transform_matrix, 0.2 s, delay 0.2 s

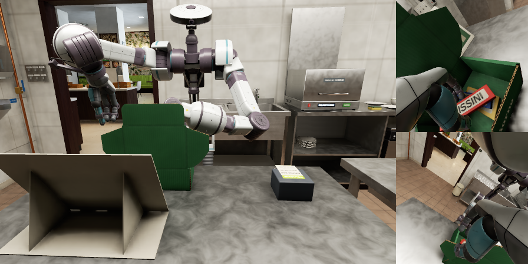R 680 -267 292, 1 0 -100, -100 -1 -1, 32, tips 21 32 153, 30 84 154, 5 84 154. L 597 -89 65, 0 18 -98, -89 45 8, 45, tips 21 -23 153, 30 -88 155, 6 -89 155. Base. Camera 1434 117 453, -96 -6 -27, -6 100 -1
right matrix: 0.006 -1.000 0.011 0.680 -1.000 -0.006 0.004 -0.267 -0.004 -0.011 -1.000 0.292; gripper: 0.032; thumb: 0.021 0.032 0.153; index: 0.030 0.084 0.154; middle: 0.005 0.084 0.154
left matrix: -0.461 -0.887 0.002 0.597 -0.873 0.454 0.180 -0.089 -0.160 0.081 -0.984 0.065; gripper: 0.045; thumb: 0.021 -0.023 0.153; index: 0.030 -0.088 0.155; middle: 0.006 -0.089 0.155
base: 0.000 0.000 0.000

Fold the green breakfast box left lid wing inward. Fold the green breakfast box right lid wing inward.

left matrix: -0.461 -0.887 0.001 0.597 -0.873 0.454 0.180 -0.089 -0.160 0.082 -0.984 0.069; gripper: 0.052; thumb: 0.021 -0.022 0.153; index: 0.030 -0.093 0.155; middle: 0.006 -0.094 0.155
